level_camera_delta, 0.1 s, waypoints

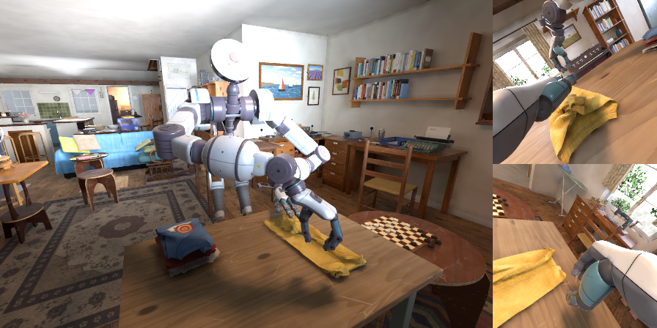R 215 413 594, 0 100 0, 88 0 -48, 37, tips 21 29 153, 30 87 154, 6 86 154. L 172 529 903, 9 89 -46, -18 46 87, 35, tips 72 -128 92, 38 -177 120, 6 -189 126. Base. Camera 1308, 0 27 96, 100 2 0

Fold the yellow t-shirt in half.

R500499500500500500501t500501500i500500500m500500500 L500504500501501500501t499500500i500500500m501500501 B500500500
